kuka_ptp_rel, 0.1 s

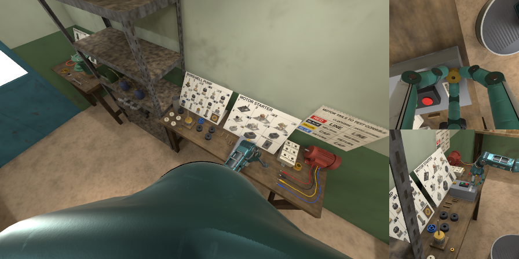R joints 33 13 80 -26 -62 -136, 416 -266 100, 0 1 -100, -33 94 1, 21, tips 0 -20 153, 16 9 152, -16 9 153. Torso joints 827. Base. Camera 97 11 926, 51 9 -85, 17 -99 0

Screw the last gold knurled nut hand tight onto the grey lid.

PTP_REL {A1 -1.01, A2 2.46, A3 -3.69, A4 -3.77, A5 -6.90, A6 12.32}
GRIP(5.3)
SET_index({index_x -1.6, index_y -1.4, index_z -0.6})
SET_middle({middle_x 1.5, middle_y -0.3, middle_z -0.1})
